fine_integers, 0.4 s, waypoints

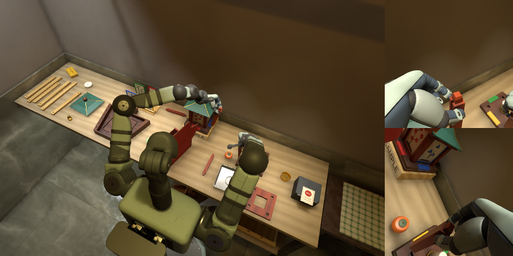R 561 -152 203, 4 -4 -100, 93 37 2, 6, tips 13 27 105, 13 54 105, 5 37 60, -8 34 53. L 586 1 371, -5 -59 -81, -100 3 4, 8, tips 12 -23 105, 13 -51 105, 5 -37 60, -8 -34 52. Base. Camera -165 -197 1204, 56 25 -79, 45 -89 3
56067,-15185,20327,17337,25605,-151,596,1262,2661,10478,1268,5362,10519,528,3672,5969,-834,3403,5282,58560,101,37088,18254,-18583,5552,772,1235,-2343,10458,1344,-5054,10524,532,-3698,5955,-849,-3377,5249,0,0,0

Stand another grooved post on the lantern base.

57755,-18651,19423,21036,23050,-57,0,1339,3039,10342,1355,5010,10402,521,3650,6022,-836,3403,5272,58563,97,37097,18254,-18584,5552,0,1263,-2685,10383,1383,-4749,10436,525,-3678,6007,-851,-3378,5240,0,3,-2
